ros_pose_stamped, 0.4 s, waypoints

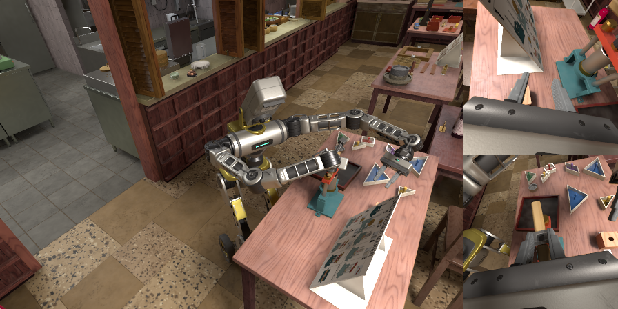R 378 203 253, -46 64 -61, 81 59 0, 25. L 520 346 187, 11 -76 -65, -99 -15 1, 43. Base. Camera 1043 -550 1009, -74 31 -60, 42 90 -6
right_pose: {position: {x: 0.3779, y: 0.2029, z: 0.2532}, orientation: {x: -0.407, y: -0.801, z: -0.201, w: 0.390}}
right_gripper: {position: 0.0247}
left_pose: {position: {x: 0.5197, y: 0.3462, z: 0.1869}, orientation: {x: 0.687, y: -0.592, z: 0.317, w: 0.277}}
left_gripper: {position: 0.0430}
base: {forward: 0.0000, left: 0.0000, turn_left: 0.000}

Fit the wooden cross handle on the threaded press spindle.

right_pose: {position: {x: 0.3775, y: 0.2018, z: 0.2416}, orientation: {x: -0.424, y: -0.792, z: -0.208, w: 0.387}}
right_gripper: {position: 0.0001}
left_pose: {position: {x: 0.5199, y: 0.3462, z: 0.1869}, orientation: {x: 0.687, y: -0.592, z: 0.317, w: 0.278}}
base: {forward: -0.0001, left: -0.0001, turn_left: 0.001}
